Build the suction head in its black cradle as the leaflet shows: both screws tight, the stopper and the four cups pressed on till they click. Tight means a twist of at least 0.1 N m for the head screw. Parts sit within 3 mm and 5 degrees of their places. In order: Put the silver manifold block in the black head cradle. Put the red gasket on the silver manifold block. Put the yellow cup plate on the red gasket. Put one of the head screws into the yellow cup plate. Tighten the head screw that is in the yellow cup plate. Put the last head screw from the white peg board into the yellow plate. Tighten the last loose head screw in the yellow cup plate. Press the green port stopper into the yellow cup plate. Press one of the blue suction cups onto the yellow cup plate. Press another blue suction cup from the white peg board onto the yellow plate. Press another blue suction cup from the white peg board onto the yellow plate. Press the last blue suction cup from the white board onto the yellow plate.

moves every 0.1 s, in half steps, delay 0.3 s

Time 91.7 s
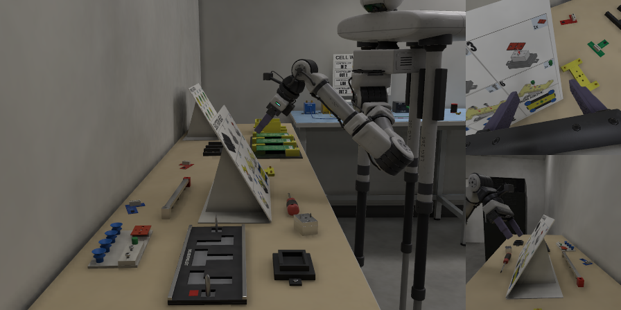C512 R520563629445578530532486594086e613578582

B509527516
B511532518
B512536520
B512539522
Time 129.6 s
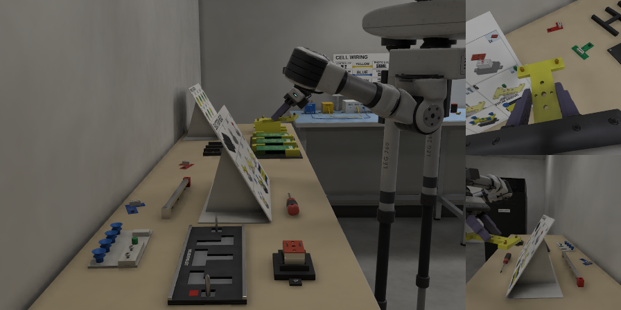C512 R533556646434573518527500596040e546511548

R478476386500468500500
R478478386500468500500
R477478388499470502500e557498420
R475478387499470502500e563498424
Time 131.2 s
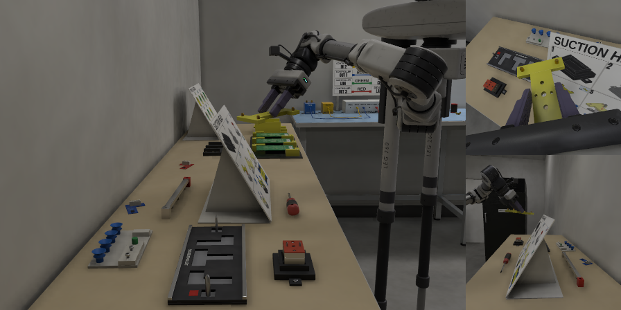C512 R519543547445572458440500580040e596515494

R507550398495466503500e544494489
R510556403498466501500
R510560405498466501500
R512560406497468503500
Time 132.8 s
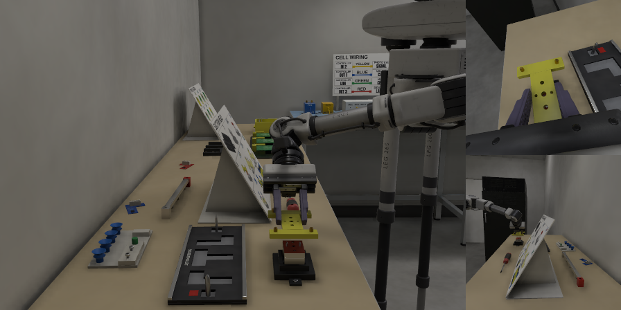C512 R526590475496565424400500505040e610528487

hold
hold
R501500498
R502502494
R502504492
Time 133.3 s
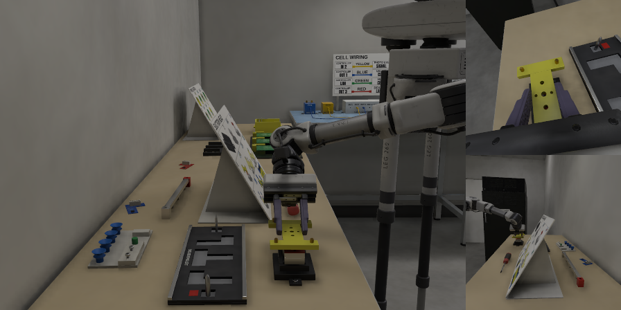C512 R526593475496565424400500505040e609530486

R502504492
R502504492
R504504495
R502506499
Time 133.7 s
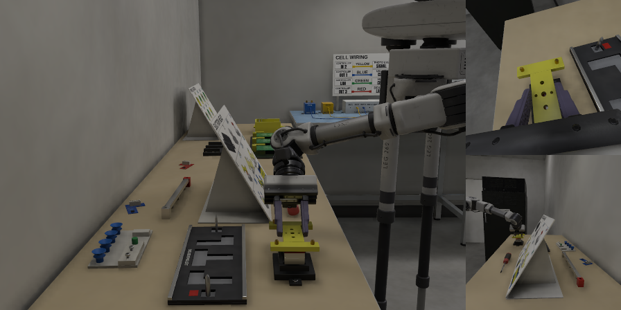C512 R527593474496565424400500505040e610530486

R500508500
R500510500
R500510500
R500510500
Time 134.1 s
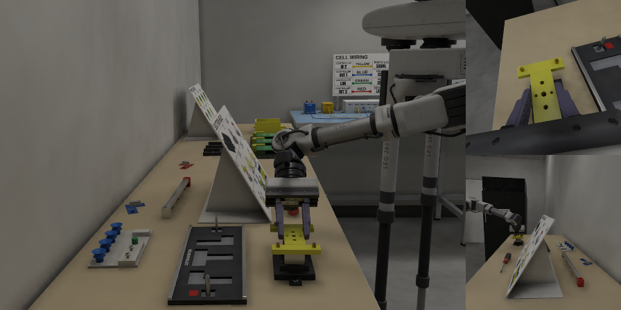C512 R527595473496565424400500505040e610531486

R500510500
R500510500
R500510500
R500510500
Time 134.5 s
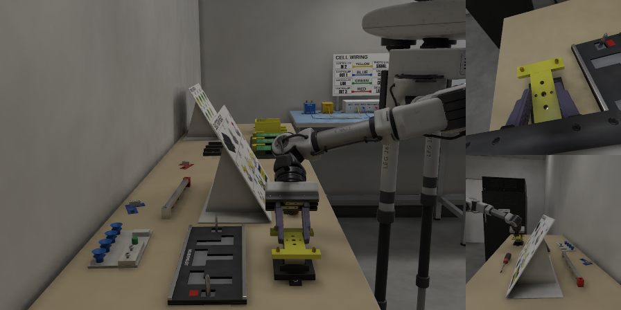C512 R527597473496565424400500505040e610532486

R500500500
hold
hold
hold
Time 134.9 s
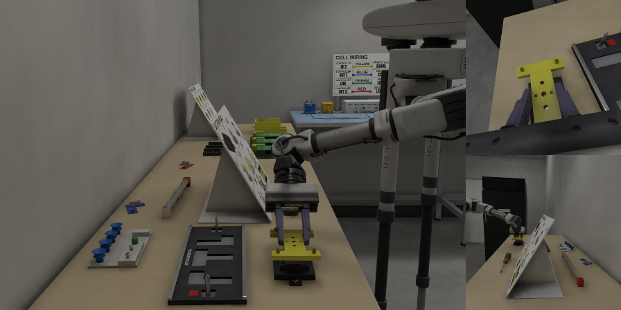C512 R527597473496565424400500505040e610532486

hold
hold
R500500500500500500514
R500500500500500500512
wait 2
R500494500
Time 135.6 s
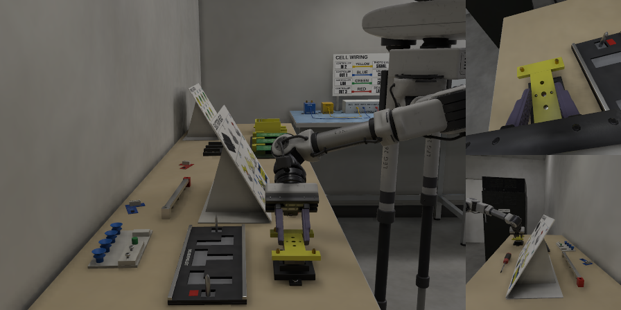C512 R527597473496565424400500505049e610532486

R500470500
R500450500
R499446502504498501500
R495452509508500500500
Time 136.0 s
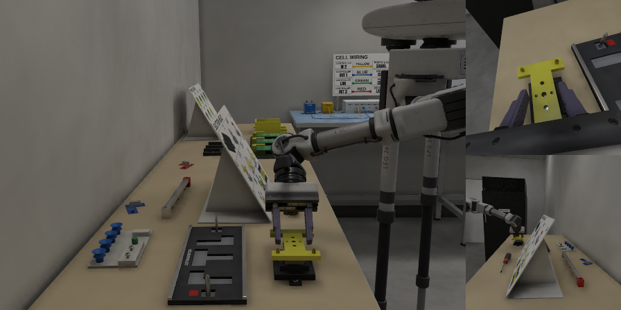C512 R527595473496565424400500505052e611531486

R479466530517500498500
R460478553523500498476
R447488572532500498500
R442494581534500497500
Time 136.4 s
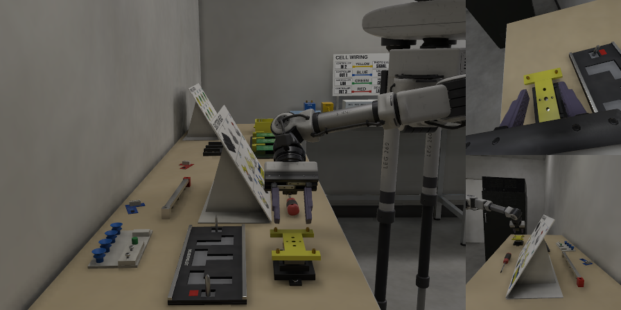C512 R525584476496570429400499505052e611527487

R444494582534500497500e441490519
R448494575530500498500e449480521
R462494556523500500500e460492516
R475498537515500500500
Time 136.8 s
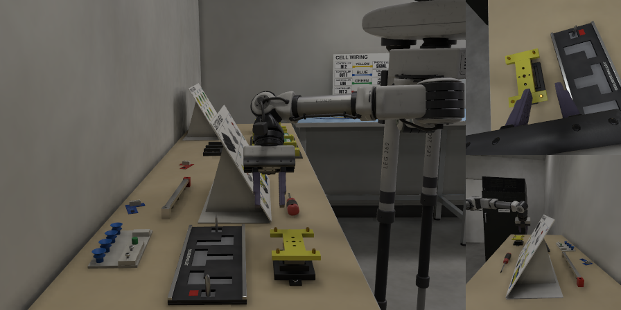C512 R513582492498585447400500504028e599527490

R487500517
R496500505502500501500
hold
hold
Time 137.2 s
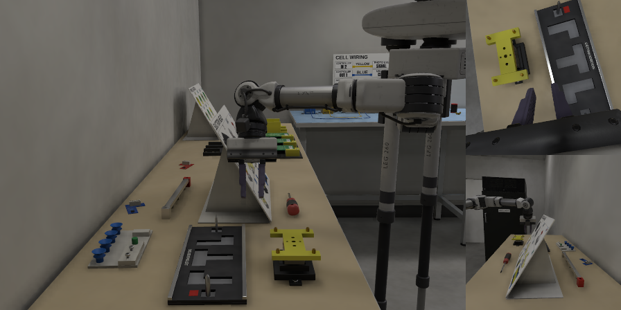C512 R507582501498591458400500504028e592526492

B501501499
B505505496
B513511490
R499502498 B521519484
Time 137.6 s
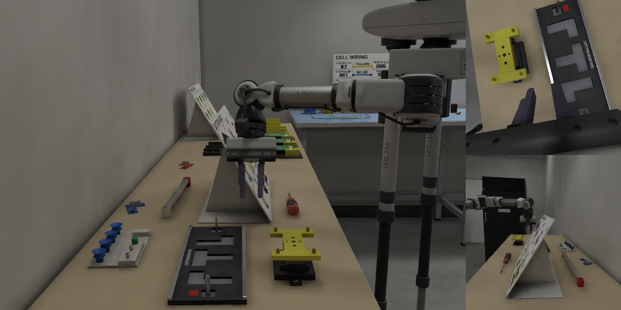C512 R507582501498591458400500504028e592527492

B528525478
B534530473
B539534470
B542537468
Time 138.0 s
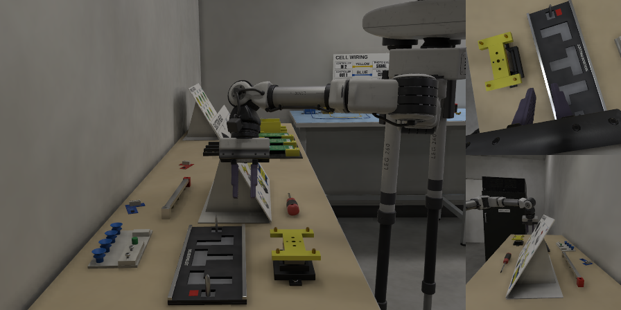C512 R502582499497591458400500508028e588527488

B544538467
B543538466
B541536468
B538533470
